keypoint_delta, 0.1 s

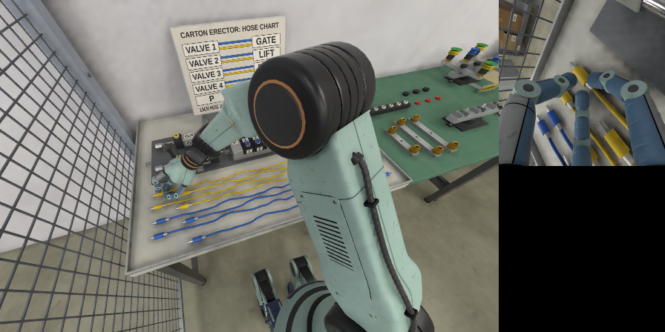R -283 528 299, -69 68 -24, 65 73 22, 15, tips 0 -15 147, 13 8 147, -13 8 146. Base. Head -17 53. Camera 553, 0 80 60, 100 0 0

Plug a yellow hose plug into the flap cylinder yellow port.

R500506500497497499503503501t500500501i501500500m500500500 B500500500
